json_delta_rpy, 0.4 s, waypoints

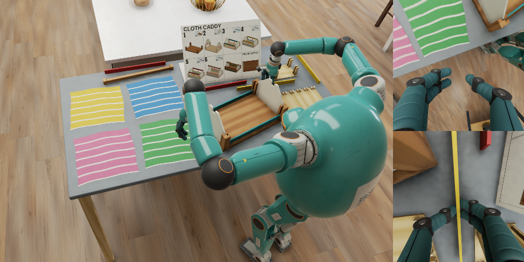R 494 -235 882, 6 -3 -100, 92 -40 6, 0, tips 0 -10 144, 12 8 146, -12 7 146. L 314 418 1104, 1 0 -100, -70 -72 0, 26, tips 0 22 145, 12 -21 146, -12 -21 147. Base. Camera -293 929 2090, 48 -42 -77, -62 -79 5

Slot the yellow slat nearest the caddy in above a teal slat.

{"right": {"position": {"x": 0.0, "y": 0.1, "z": 5.0}, "thumb": {"thumb_x": 0.0, "thumb_y": 20.2, "thumb_z": -11.0}, "index": {"index_x": 0.0, "index_y": -16.5, "index_z": -7.6}, "middle": {"middle_x": 0.0, "middle_y": -16.5, "middle_z": -7.6}}, "left": {"grip": 0.21, "thumb": {"thumb_x": 0.0, "thumb_y": -0.5, "thumb_z": 0.2}, "index": {"index_x": 0.0, "index_y": -0.1, "index_z": -0.1}, "middle": {"middle_x": 0.0, "middle_y": -0.1, "middle_z": -0.1}}, "base": {"forward": 0.0, "left": 0.2, "turn_left": 0.0}}
